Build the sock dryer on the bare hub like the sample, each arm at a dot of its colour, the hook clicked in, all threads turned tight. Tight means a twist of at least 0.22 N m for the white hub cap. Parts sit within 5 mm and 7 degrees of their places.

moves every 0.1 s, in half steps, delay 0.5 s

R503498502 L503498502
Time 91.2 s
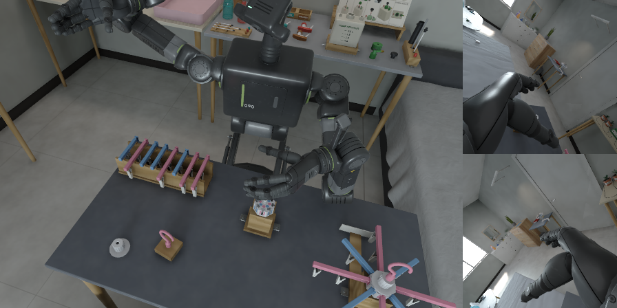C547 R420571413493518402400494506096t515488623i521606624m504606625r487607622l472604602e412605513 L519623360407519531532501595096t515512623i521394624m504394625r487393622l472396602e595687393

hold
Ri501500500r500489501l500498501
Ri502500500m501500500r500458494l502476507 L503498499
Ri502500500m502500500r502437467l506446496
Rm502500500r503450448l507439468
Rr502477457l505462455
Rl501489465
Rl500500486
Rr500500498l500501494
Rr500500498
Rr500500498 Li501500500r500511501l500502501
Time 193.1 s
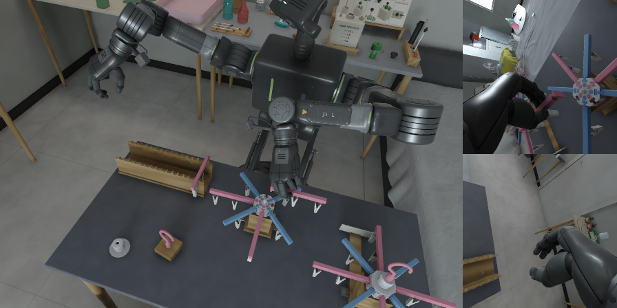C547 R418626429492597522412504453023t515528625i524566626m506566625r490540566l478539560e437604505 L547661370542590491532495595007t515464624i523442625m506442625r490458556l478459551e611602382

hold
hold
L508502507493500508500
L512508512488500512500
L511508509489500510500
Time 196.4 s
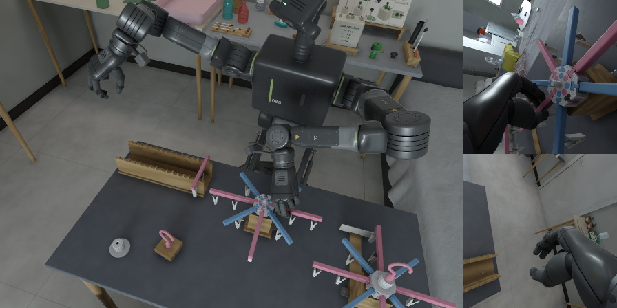C547 R418626429492597522412504453023t515528625i524566626m506566625r490540566l478539560e437604505 L549683370540591485529503596008t515465624i524442625m506442625r490457556l478459551e608610378

L502494501r500502506
L503478502m500497500r500501504l501503504
L501456503502502501500r500501506l501501504
L492432509502508501500r500501505l501501504
L477424519503518502500r500501505
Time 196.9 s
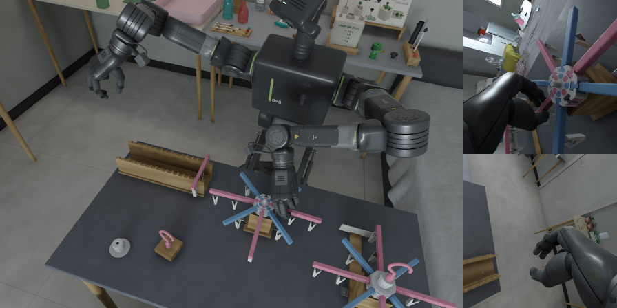C547 R418626429492597522412504453023t515528625i524566626m506566625r490540566l478539560e437604505 L549683370540590485529503596015t515468625i523438625m506438625r490457556l478459551e607609379

L457444537504534505500i501499500r500500502l500500502
L437474551506546506500r500500501e484486507
L425494558506556506500l500500501e474494505
L422498560508558507500
L422496563508560510500
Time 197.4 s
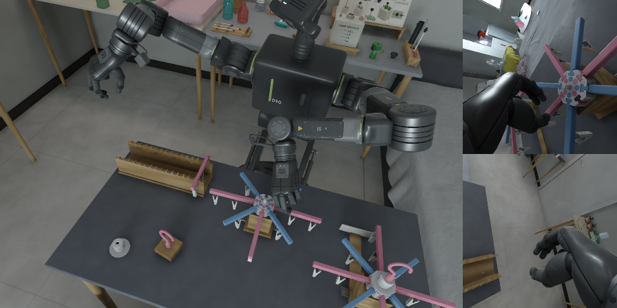C547 R418626429492597522412504453023t515528625i524566626m506566625r490540566l478539560e437604505 L548673371539591485532502595022t515472624i523435625m506434625r490460564l479461558e609606380

L422498563508560510500
L422498563509560508500e471516499
L421498562509560505500e469518497
L421498562510558503500e463520499
L419500561511558502500e462524498
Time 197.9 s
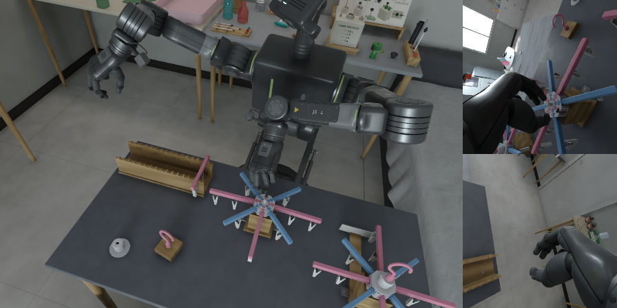C547 R418627429492597522412504453023t515528625i524566626m506566625r490540566l478539560e437604505 L531668384527593476567500574023t515472624i524434625m506434625r490460566l479461559e606602382

L418496558512558503500e457522502
L420498559512560503500
L423500558511558502500
L427502554511554502500
L438514544509546501500
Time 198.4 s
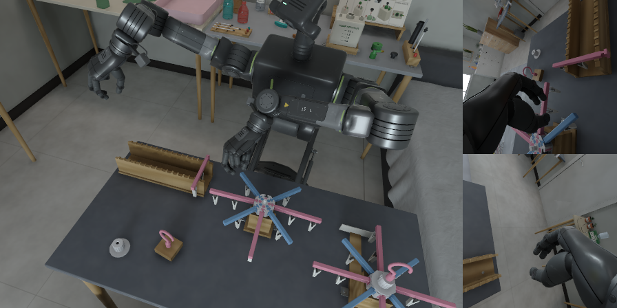C547 R418627429492597522412504453023t515528625i524566626m506566625r490540566l478539560e437604505 L510669399510596474595499532023t515472624i524434625m506434625r490460566l479461559e599606381

L453528535506536501500
L473546521503522502500
L491556511e484534500
L500556504e492528498
L503546502e494522499
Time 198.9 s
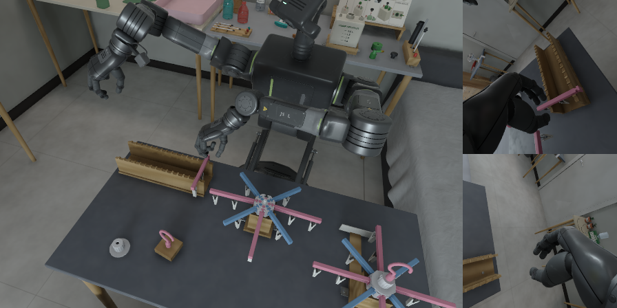C547 R418626429492597522412504453023t515528625i524566626m506566625r490540566l478539560e437604505 L490669413498598481599499484023t515472624i524434625m506434625r490460566l479461559e587613382

L503528502
hold
L502498501
hold
hold
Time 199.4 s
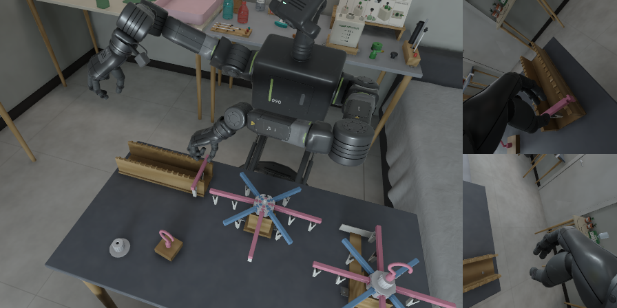C547 R418626429492597522412504453023t515528625i524566626m506566625r490540566l478539560e437604505 L485681417495598483596500471023t515472624i524434625m506434625r490460566l479461559e580622383

L502510501
L503522502
L503530502
L503526502
hold
L502504501
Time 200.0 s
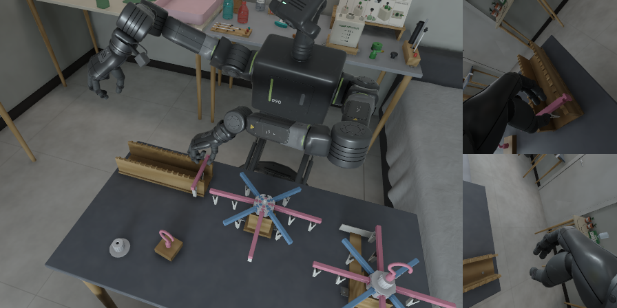C547 R418626429492597522412504453023t515528625i524566626m506566625r490540566l478539560e437604505 L485683417495598483596500471023t515472624i524434625m506434625r490460566l479461559e580624383

hold
hold
Lt500494500i500505500m500505500
hold
Li500505500m500505500
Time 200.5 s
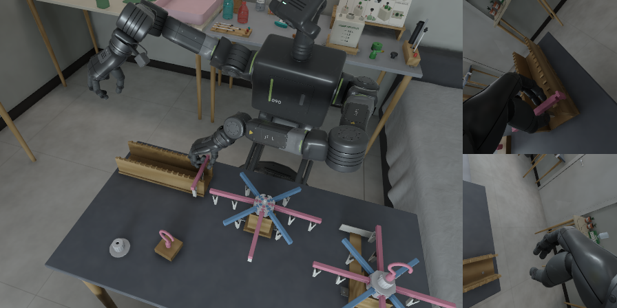C547 R418626429492597522412504453023t515528625i524566626m506566625r490540566l478539560e437604505 L485689417495598483596500471023t515472624i524434625m506434625r490460566l479461559e579628382

Lt500495500i500505500m500505500
Lt500495500i500505500m500505500
Lt500497500i499506500m500506500
Lt500495498i499502499m500502498
Lt501487496i498505498m500505497r500500498l500499498
Lt502480492i498508496m499508495r500500497l501500497
Lt502479492i498509496m499509495l501499497
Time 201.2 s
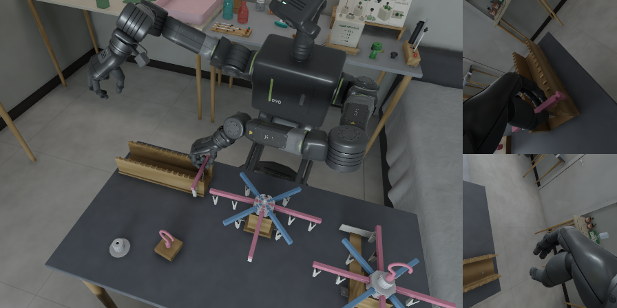C547 R418626429492597522412504453023t515528625i524566626m506566625r490540566l478539560e437604505 L485689417495598483596500471011t515466625i524440626m506440626r490460566l479461559e579628382

Li498510496m499510495r500500497l501499497
L503494502r500500497
L503476502l500500498
L502450501r500500497l500500498
L501414498e506452506
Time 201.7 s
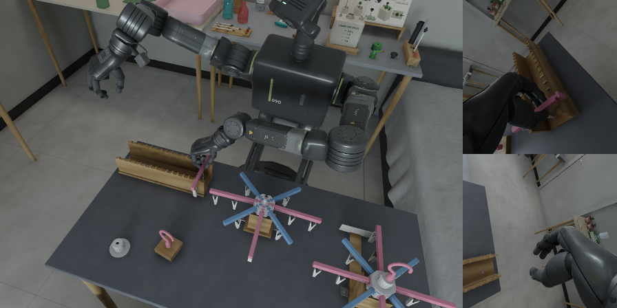C547 R418626429492597522412504453023t515528625i524566626m506566625r490540566l478539560e437604505 L485689417495598483596500471007t515464624i523442626m506442625r490460564l479461558e579628382

L503388499500498500500r500499497l500499498e505436510
L505372499500492500500e512430512
L511378497500484500500e512432514
L521412492500468500500r499499499l500499499
L531456488498452499500
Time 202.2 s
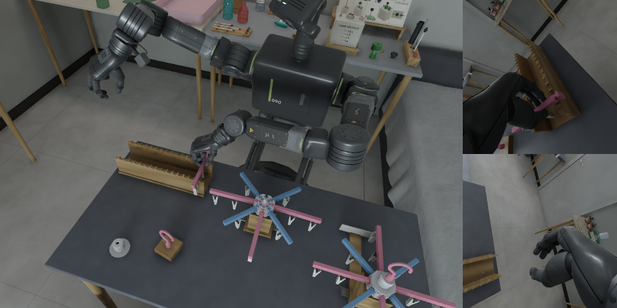C547 R418626429492597522412504453023t515528625i524566626m506566625r490540566l478539560e437604505 L485685417495598483596500471007t515464624i523442625m506442625r490460560l479460554e580626382

L535486484498440499500
L536494482498436499500r500499499
L536498482498436499500e501456522
L537498485498438499500e494458525
L538498483498438499500e493464524
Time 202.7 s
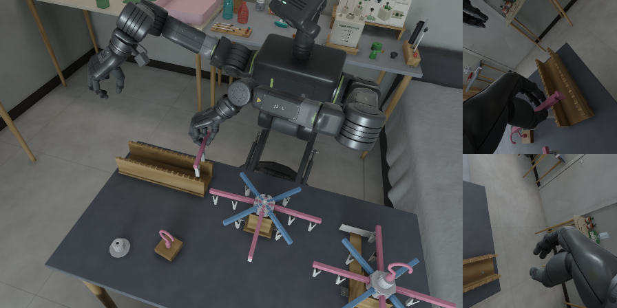C547 R418626430492597522412504453023t515528625i524566626m506566625r490540566l478539560e437603505 L487659416497598483598500482007t515464624i523442625m506442625r490459557l478459552e583610385

L535496484500440500500e489472522
L524498491500460500500
L511498497
hold
hold
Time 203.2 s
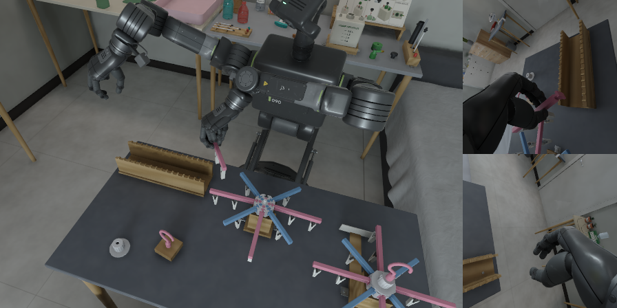C547 R418627429492597522412504453023t515528625i524566626m506566625r490540566l478539560e437604505 L495657412507598483594499533007t515464624i523442625m506442625r490458556l478458551e585599389

hold
L516496493498476499500
L529496487498452499500
L538498483498438499500
L538500483500438500500
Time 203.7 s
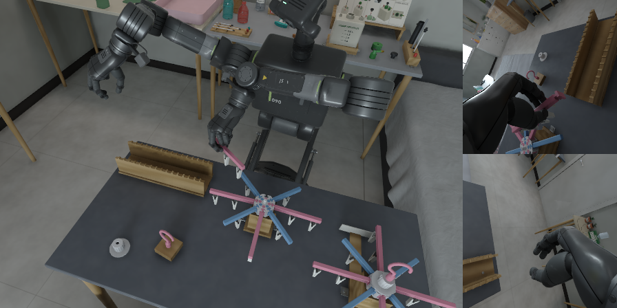C547 R418626429492597522412504453023t515528625i524566626m506566625r490540566l478539560e437604505 L500657409511598485581499558007t515464624i523442625m506442625r490458556l478458551e584595392

L537498481498438499500e480524495
L537496481498438499500e478538487
L539498482499438497500
L539496482501438498500
L541498483501438498500
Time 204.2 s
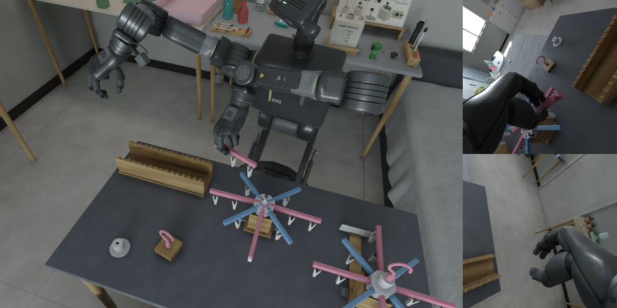C547 R418626430492597522412504453023t515528625i524566626m506566625r490540566l478539560e437604505 L505657407516598489560499580007t515464624i523442625m506442625r490458556l478458551e582593394

L539498482499438497500
L539498482499438497500
L539498482498438499500
L539498482500438500500e500500500
L539498482501438498500e502492504
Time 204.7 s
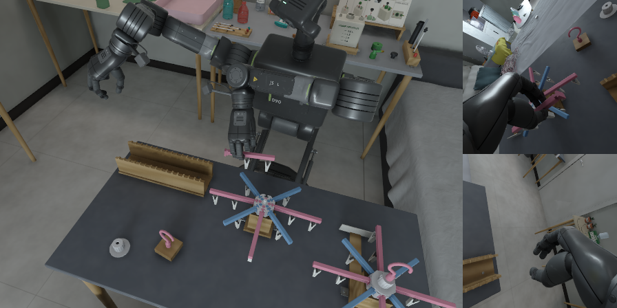C547 R418626429492597522412504453023t515528625i524566626m506566625r490540566l478539560e437603505 L514657402520598499511499599007t515464624i523442625m506442625r490458556l478458551e578597393

L539498482501438498500e506486506
L542498481500438500500t501481493i499510497m500510496r500499499e510480506
L541498483500438500500e513474510
L541496483501438498500e509464520
L541500483499438497500e509462524
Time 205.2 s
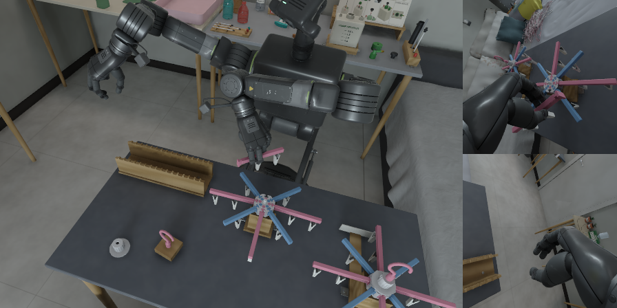C547 R418627429492597522412504453023t515528625i524566626m506566625r490540566l478539560e437603505 L523657398518598509459499591007t515464624i523442625m506442625r490458556l478458551e578598393

L538504483498442499500e508466521
L532522486500452500500e506488506
L525542489500464500500
L516560496501480498500
L508564498500492500500
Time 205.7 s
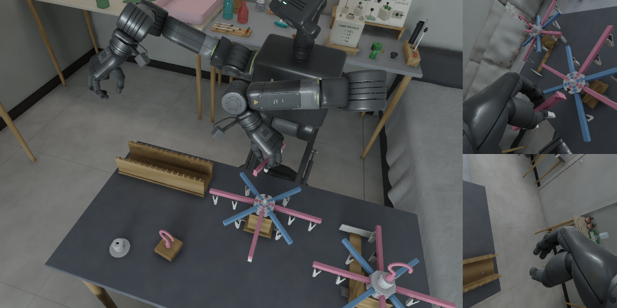C547 R418626429492597522412504453023t515528625i524566626m506566625r490540566l478539560e437604505 L532657394512598518418499558007t514464624i524442626m507442626r490457556l478458551e581593395

L503558502
L503546502
L503528502
hold
L502500501500500500500
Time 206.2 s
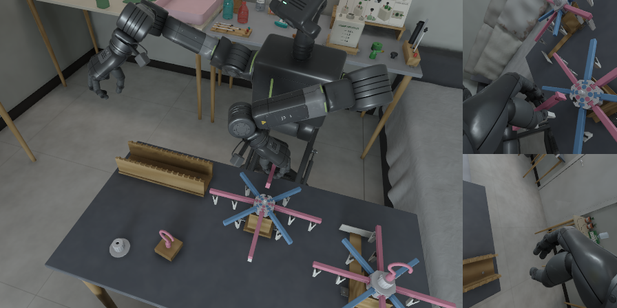C547 R418626429492597522412504453023t515528625i524566626m506566625r490540566l478539560e437604505 L538666391507598521404500529007t514464624i524442626m507442626r490457556l478458551e583591395

hold
hold
L502500501500496496500
L502502501501494491500e489518495
L502502501502494492500t503481493m499511495
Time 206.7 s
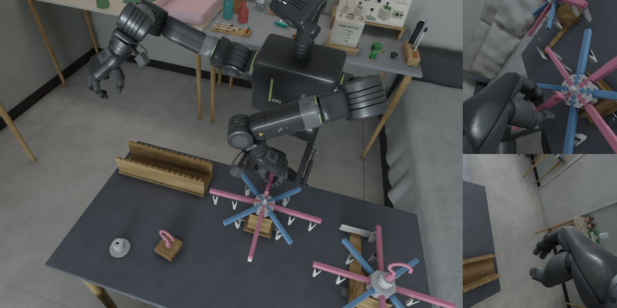C547 R418626429492597522412504453023t515528625i524566626m506566625r490540566l478539560e437604505 L538675391506598521404500529007t514464624i524442626m507442626r490457556l478458551e581596393

Le498516492
L503502502
L503506502
L503510502e500514493
L502508501e500522488
L502506501
